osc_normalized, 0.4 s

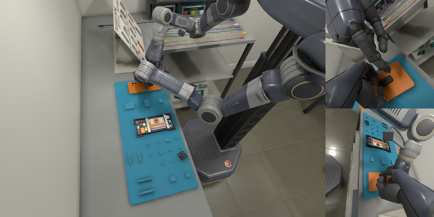R 375 -231 894, -11 -16 -98, 55 81 -19, 0, tips 33 78 94, 29 110 121, 5 40 64, -10 37 59, -22 38 55. L 453 -184 819, 0 0 -100, 0 100 0, 5, tips 18 -32 106, 18 -60 108, 6 -43 72, -10 -40 64, -21 -39 58. Base. Camera 553 447 1518, -18 -55 -82, -97 24 5

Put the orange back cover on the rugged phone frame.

[0.000, 0.000, 0.000, 0.000, 0.000, 0.000, 1.00, 0.000, 0.000, 0.000, 0.000, 0.000, 0.000, 0.000, 0.000, 0.000, 0.000, 0.000, 0.000, 0.000, 0.000, 0.000, 0.001, -0.001, 0.017, 0.000, 0.000, 0.000, 1.00, 0.001, -0.018, -0.005, 0.001, 0.017, -0.005, 0.001, 0.000, -0.025, 0.001, 0.000, -0.024, -0.003, 0.000, -0.010, 0.000, 0.000, 0.000]
